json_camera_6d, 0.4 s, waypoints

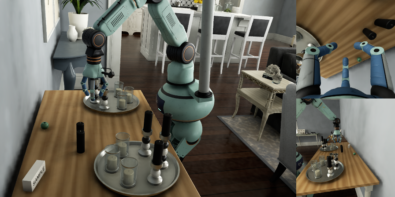R -243 -17 1167, -9 91 41, -82 17 -55, 49, tips 0 -33 146, 28 16 146, -28 16 147. Base. Camera 650, 9 -92 -39
{"arm": {"position": [-0.243, -0.017, 1.167], "rotation": [0.563, 0.380, -0.733, -0.822, 0.166, -0.545], "gripper": 0.049, "thumb": [0.000, -0.033, 0.146], "index": [0.028, 0.016, 0.146], "middle": [-0.028, 0.016, 0.147]}, "base": [0.000, 0.000, 0.000]}

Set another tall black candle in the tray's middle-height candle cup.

{"arm": {"position": [-0.267, 0.082, 1.047], "rotation": [0.560, 0.376, -0.738, -0.823, 0.157, -0.545], "gripper": 0.049, "thumb": [0.000, -0.032, 0.146], "index": [0.028, 0.016, 0.146], "middle": [-0.028, 0.016, 0.147]}, "base": [0.000, 0.000, 0.000]}
